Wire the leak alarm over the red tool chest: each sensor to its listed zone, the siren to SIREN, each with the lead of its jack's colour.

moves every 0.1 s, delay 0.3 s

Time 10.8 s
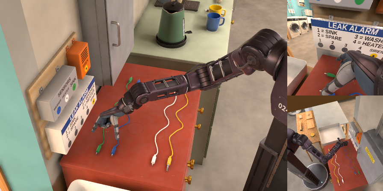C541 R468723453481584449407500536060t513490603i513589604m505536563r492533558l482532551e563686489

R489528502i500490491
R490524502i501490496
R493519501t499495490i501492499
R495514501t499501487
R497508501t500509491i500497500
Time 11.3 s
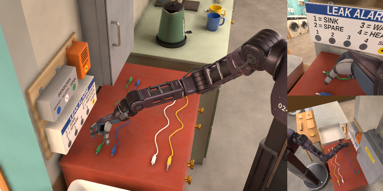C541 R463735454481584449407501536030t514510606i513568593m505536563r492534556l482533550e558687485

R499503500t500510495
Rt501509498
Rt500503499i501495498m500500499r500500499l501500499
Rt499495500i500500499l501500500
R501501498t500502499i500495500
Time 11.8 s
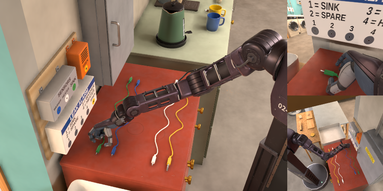C541 R460741455481584449407500536022t513513591i514560592m505536563r492534556l482533550e555687482

R501507495i500496501
R501512493500501501500t501504500m500500501
R501513494t501504500i501495500
R500509496t501504500i501495500
R500505498t501505500i501495500
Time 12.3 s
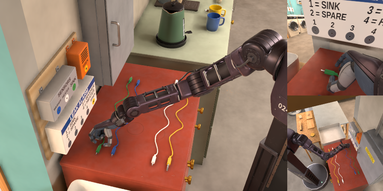C541 R460742454480584449407500536016t513517590i514555591m505536562r492534555l482533550e555687481

Rt500504500i500495500
Rt500504500i499500500
Rt500504500i500501500
R501500499t500504500
Rt500504498i501495497
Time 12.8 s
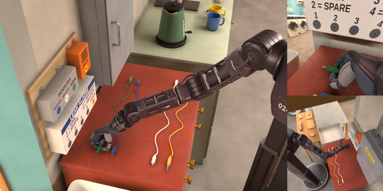C541 R460746453479584449407499537007t515523591i515549592m505536562r492534555l482533550e554689478

Rt501511494i502487493m500500498r500500498l500500498
R501498499t502517490i504482489m500500497
R501489499r500500497
R501481499499501499500t501512494i500488494m500500497l501500498
R502476498496503498500t501507497i501493497r500500498
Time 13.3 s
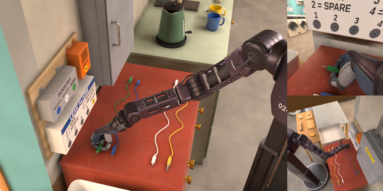C541 R460746453479584449407500537002t515527590i517548591m505536562r492534555l482533550e554689478

R504478497491505496500m500500497r500500498l501500498
R505483495487508494500i501492496r500500498l500500498
R505488495485509493500m500500497r500500498l500500498
R505491495484509492500
R505493495484509492500m500500498r500501498l500501498
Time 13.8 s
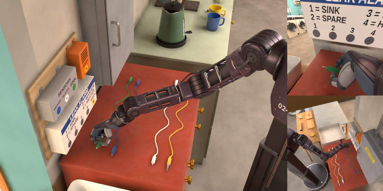C541 R461738452480581445409504540002t514527590i516547591m505536557r492533551l483533547e556688481

R506494495484510492500
R506494495484510493500m500501498
R506495494484510493500
R506495494485509493500r500501499l500501499
R506496494485509492500
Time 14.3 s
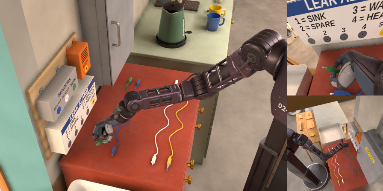C541 R463734450480569430417526549002t514527590i517547591m505536554r492534549l482534544e558690480

R506496495485509492500
R505496494484510492500
R505495494484510492500t502509496i501491495r499501499
R505495493485510492500
R504495493486511492500
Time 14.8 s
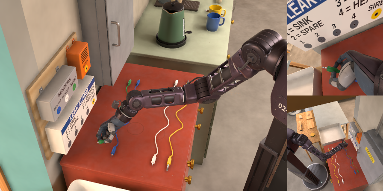C541 R466731447475549417432552552003t514527590i517547591m505537553r492535547l482535543e561692478

R503496493486511491500
R503495492486511491500
R502495491486511491500
R500495491488512490500
R498494490488512490500
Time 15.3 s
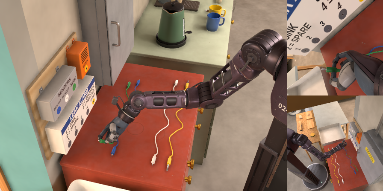C541 R467728444464531412450574546002t514527590i521546591m505537553r491536547l482535543e563695474

R497495489489512489500
R494494488491513488500
R492494488492513487500
R489493487493513487500
R488494487495513487500
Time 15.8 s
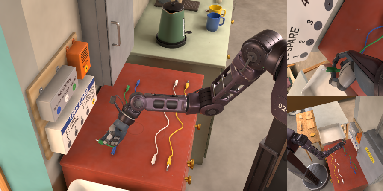C541 R467725440451519415473589536002t514527590i521546591m505537553r491536547l482535543e563697468

R487494487496512487500e479493488
R487494488496511487500e478491495
R486494491496510489500e478489499
R485496494496508491500e478489496
R482496497497506494500e477487495
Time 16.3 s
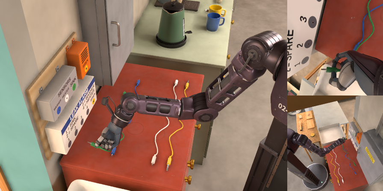C541 R461723434438523425501596528002t514527590i521546591m505537553r491536547l482535543e556696460

R481497500499503496500e478487495
R483498502
R488499503
hold
hold
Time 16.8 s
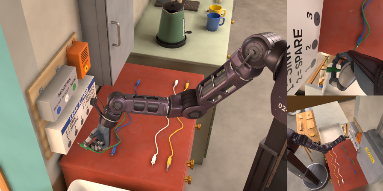C541 R452721432432528432518596522002t514527590i521546591m505537553r491536547l482535543e545690458

R501499500
hold
hold
R500500498499503499500
R500500497499506497500
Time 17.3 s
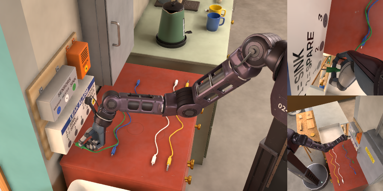C541 R448721433433529432519596522002t514527590i521546591m505537553r491536547l482535543e542688457

R499500496498510494500
R498500496498512492500
R497501496498514490500
R497501495498514490500
R498501496498513491500
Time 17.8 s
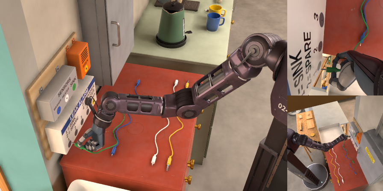C541 R448721432428531438526595518002t514527590i521546591m505537553r491536547l482535543e541688456

R499500496498511493500
R499499497498508495500
R499500498499505496500
R498500500500503498500
R496499501
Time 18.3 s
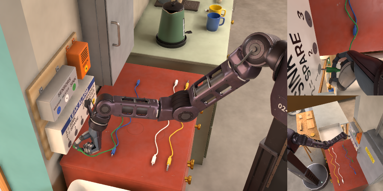C541 R446722431422541453542590507002t514527590i521546591m505537553r491536547l482535543e537686450

R497498502
R499498502500500500500
R501498503
R502498503t502511495i496491495
R502498504t503513494i497489494
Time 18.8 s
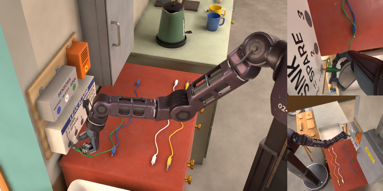C541 R444723431421543455545589505002t513527590i521546591m505537553r491536547l482535543e535684449

R502498504t504515492i497488493
R502497504t504513494i497489494
R503498503t505512495i501489494
R503499503t505514493i502487492
R502499503t506516492i503486491
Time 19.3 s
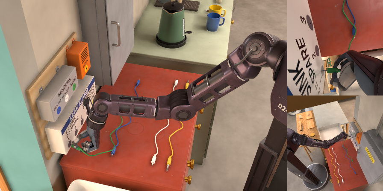C541 R444722433421542455545589505002t511527590i516546592m505537553r491536547l482535543e535684449

R501499503t506518490i503484489
R500498502t507520489i504483488
R497498502t507521488i503483487
R495498502i504483487
R494499502
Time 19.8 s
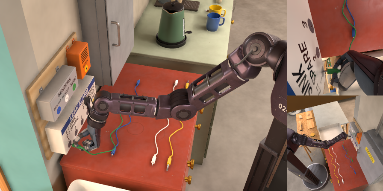C541 R445722434421543455545589505001t509527591i516545592m505537553r491536547l482535543e536684450

R494498502
R493498502
R492498502
R491498502
R490497502
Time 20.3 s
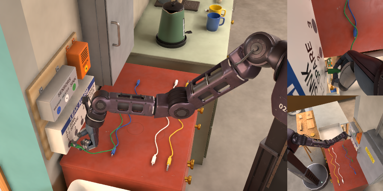C541 R443722434422543455546589505001t508528590i516545592m505537553r491536547l482535543e534682450

hold
hold
hold
R497499500t510518490
R501499499t509513494i503488492m500500502r500500501l500500501
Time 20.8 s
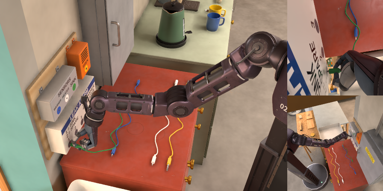C541 R442722435422543455546589506000t507530589i516546592m505538552r491536547l482535543e532681450

R501499499t507502499i500500498m500499506r500499503l501499503
R501499499t506495502i499509500m500499508r500498507l501498506
R502499499500497502500t507494502i499510500m500500508r500499505l500499504
R503500498501494504500t507494501i499508500m500500506r500499504
R505500497502490507500t503497499i499504500r500500504l500500501
R507499496502488509500t501499499i500501500m500500504r500500504l500500501
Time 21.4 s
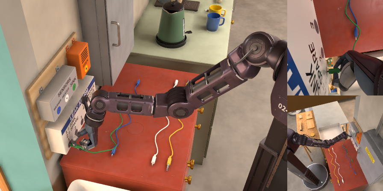C541 R442722435421543455545589505003t509527591i515550592m505536557r491535550l482534545e533682450

R508500497502486510500t499501499i500499500m500501503r500500503l500500501
R508500498502487509500l500500501
R506500499502489508500
R506500499502490507500m500500499
R504499499501492506500m500500498r500500499l501500501
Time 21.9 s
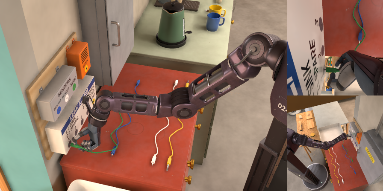C541 R445722434426535443533593514012t515522591i514557592m505536564r491534556l482533549e537686453

R504499499501495504500
hold
R502499499500499501500
hold
hold
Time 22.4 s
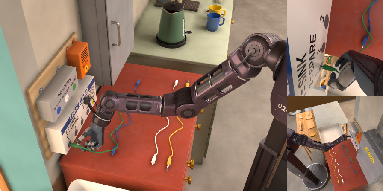C541 R447721433432529433520596521011t514523590i514556592m505537563r491534556l482533550e541688456

Rr501501499
hold
hold
R502499500
hold
Rr499499501
R501499500
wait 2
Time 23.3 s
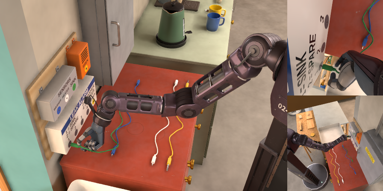C541 R447721433432528432519596521011t514523590i514556592m505537563r492534556l482533550e541688456

hold
R501500499t500504500i501495500
hold
Rt500504500i500495500
Ri500495500
Ri500495500
Rt500497500i501495500
Rt500496500i501495500
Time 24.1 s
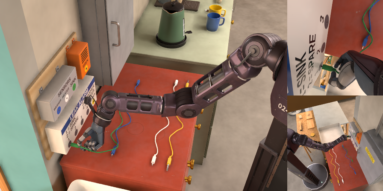C541 R447721433432528432519596521004t514527590i515551592m505537563r492533556l482533550e541688456

Rt500499500i500499499
R500498500t501506498i501496497m500500499r500500499l500500499
R499498500t502513495i502490493m500500497r500500497l500500498
R497498501t502518490i503485489
R495498501t503517490i503485489m500500497l501500498
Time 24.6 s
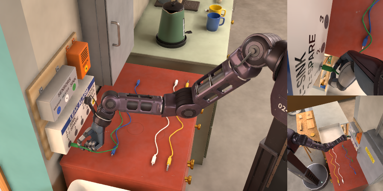C541 R447722433432528432519596521003t514526590i516546592m505537562r492533556l482533550e541688456

R493497502m500500497r500500498l501500498
R492497502t503517491r500500498
R491497502t503517490i503484489m500500497r500500498l500500498
R489497503r500500498l500500498
R489497503
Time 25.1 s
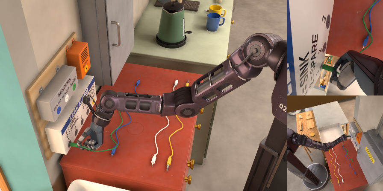C541 R447721433432529432519596521000t514530589i516545591m505537558r492533552l483533547e540687456

R489496503t504517490i504483489m500500498r500500498l500500498
R488496503
hold
Rm500501498r500501499l500501499
hold
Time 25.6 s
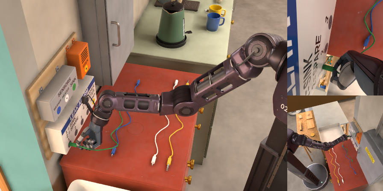C541 R446721434433529432520596521000t513531590i516545591m505537555r492533549l482534544e538685456

hold
R495497502500500501500t504514491i503485490m500500501
R504497503t503504496i501496496m500499504r500500503l501499503
R516495511500500500500t502493501i499509500m500499508r500501505l500499503e519511518
R529493518501500501500t501488501i498514501m500500505r500500506l500499505e528513532
R536492517504497504500t500487501i498515501m500500502e533512538
R535493510508494508500t500492500i499508500m500500503l500500503e532509535
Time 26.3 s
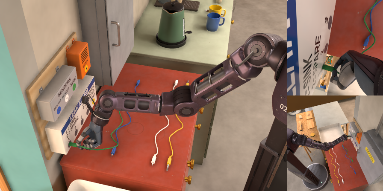C541 R446721434432529432520596521000t513531590i516546591m505538554r492534549l482534544e539686456

R525496506511491511500t500498500i500502500r500500501e526505527
R516498505513490512500e521503520
R511498506514490513500e517501516
R509497507513490513500
R509497507513491513500
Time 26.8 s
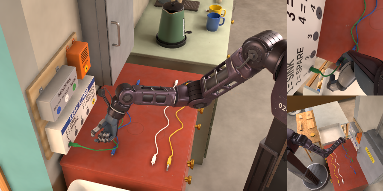C541 R460718441434529431509595531017t514519590i514560591m506537561r492534555l482533549e553691472

R509497507513491513500
R509497506514491513500
R508498506514490512500
R507499506514489512500
R507500507513489511500
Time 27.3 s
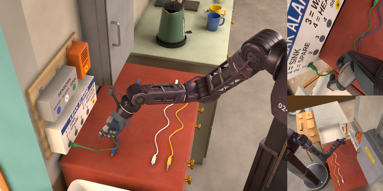C541 R464718445439532427482584551016t514519591i514560592m505537562r492534555l482533550e561692479

R507501506513489510500
R507502506514489510500
R507503505515488509500
R506505505515487508500
R505506505514487507500
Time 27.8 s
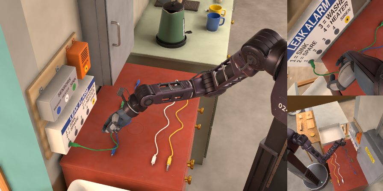C541 R468718448446537425457564563016t514519591i514560592m505537562r492534555l482533550e567690486

R505507504514487506500
R505508504515487505500
R505508503516487505500
R504509503515487504500
R504510502515486503500
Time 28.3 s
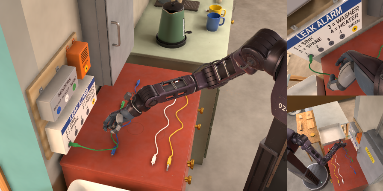C541 R471721451456549425435541564016t514519591i514560592m505537562r492534555l482533550e569686493

R503511502515486503500
R504512502516486503500
R504512502516487503500
R504512501515487503500
R503512500514488502500
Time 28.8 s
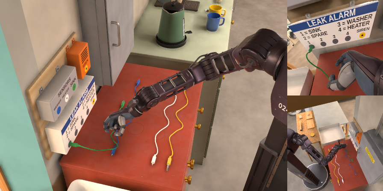C541 R473726453469566431419520555016t514519591i514560592m505537562r492534555l482533550e566680498

R503514500513489502500
R502516497510491502500
R501519495507494501500
R500518493
R500516494501499500500
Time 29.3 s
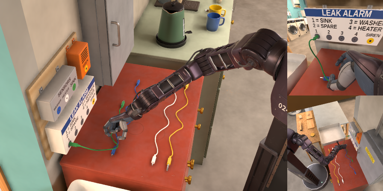C541 R475733454479581444408503539016t514519591i514560592m505537562r492534555l482533550e562676500

R500509495
hold
R501500499
hold
hold
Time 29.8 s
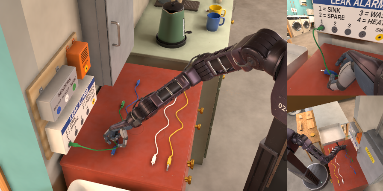C541 R475741452482584448406500534016t514519591i514560592m505537562r492534555l482533550e561679496

R500506496501499500500t500505500i500495500
R499512494
R499514494i500495500
R499510496i501495500
R500505498i501495500
Rt500498500i501495500
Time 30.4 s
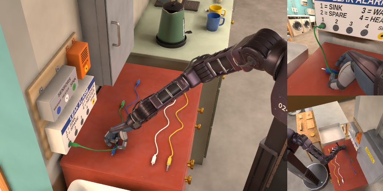C541 R475744452482584449406500533011t514522591i514556592m505537562r492534555l482533550e560681495

Rt500496500i500495500
Rt500497500i500497500
Rt501505498i501496498
Rt501513495i502491494m500500498r500500498l501500498
Rt502519491i503486490m500500497
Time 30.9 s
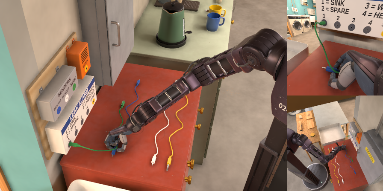C541 R475746451482584449406500533008t514523591i515549592m506537562r492534555l482533550e560682493

R501500499t502518491i503485490r500500497
R501492499t502518491m500500497l500500498
R502483499r500500498
R504476499497504498500t501516492i503485491m500500497r500500498l500500498
R508476498493508496500t501512495i502489494r500500498
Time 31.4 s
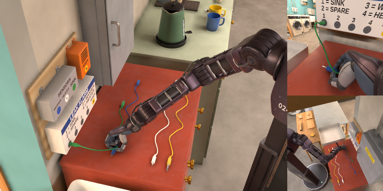C541 R475746451482584449406500533002t515527589i516547591m506537559r492534553l482533548e560682493

R511481498490511494500t501510496i502490495m500500498r500500498l500501498
R512487498489513492500t501512494i502488493m500500498r500500498e511500505
R512491498488514492500t501514493i502486492m500500498r500501498l500501498e511502503
R512493498488515492500t501516491i503485490m500500498
R513494499488515492500t502518490i503483488m500501498
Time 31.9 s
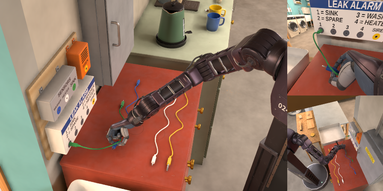C541 R477737451481581444409507541002t515527590i516547592m506537556r492534550l482534545e564680497

R513494498488515492500r499501499
R512495498488514492500
R511495498488514492500t502516492i503485490l500501499
R508495499488514492500t501511495i502489494r500501499
R506495500488515492500t501510496i502490495
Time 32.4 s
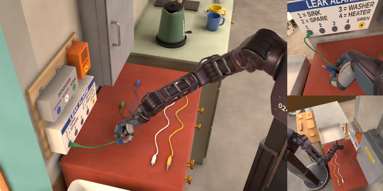C541 R483733450477571434424529558002t515527590i516547592m506538553r492535548l482535543e570683497

R503494500488515492500
R501495501488515492500
R497495502488514492500
R495495502488514492500t501511495i502489494e495502495
R492494503488515492500t501512494i502489493
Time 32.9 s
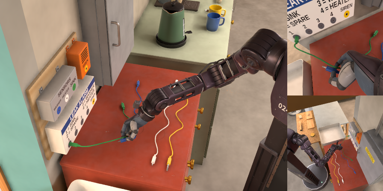C541 R486730450468560427446552566003t515527591i515547593m506538553r491536547l482536542e575687494

R490494504488515492500
R487495504488514492500i501488492
R485495504488514492500t502513493
R483495505489514492500i501487492
R481494506489515492500t501514493
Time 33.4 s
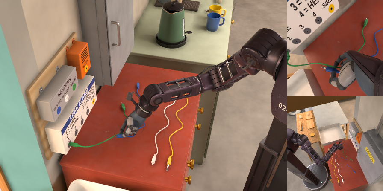C541 R483727452457550425472572564003t514527591i517547593m506538553r491536547l482536542e574689490

R481494505489515492500
R481494505488514492500t502515492i503487491
R481494505488514492500e479494498
R481495506490513493500e478489503
R481495506491512494500e479490502
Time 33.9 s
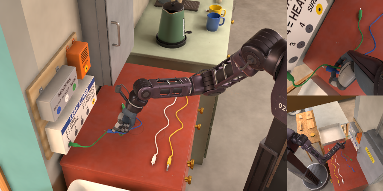C541 R474724455445542428497586551003t514527591i516547593m506538553r491536547l482536542e566690485

R481496505492510495500
R479497505494507496500
R478497505497504497500
R481498504499502499500
R486499503
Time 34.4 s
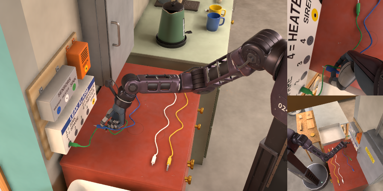C541 R464722458435536433517593533002t515527591i515547593m506538553r491536547l482536542e556686484

hold
R498499500
hold
hold
R501499500
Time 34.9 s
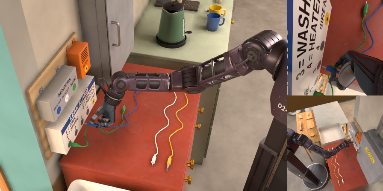C541 R455721460433536435521593530002t515527591i515547593m506538553r491536547l482536542e548683481

hold
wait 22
R500500500500498502500
R499500501501497503500
R499501502501496504500
R499500502501497504500
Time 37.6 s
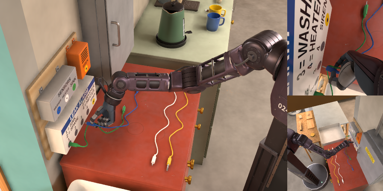C541 R455721460433536435521593530002t515527591i515547593m506538553r491536547l482536542e548683482

R497500502501498503500
R496499501
R495499500
R495499500
R495499500
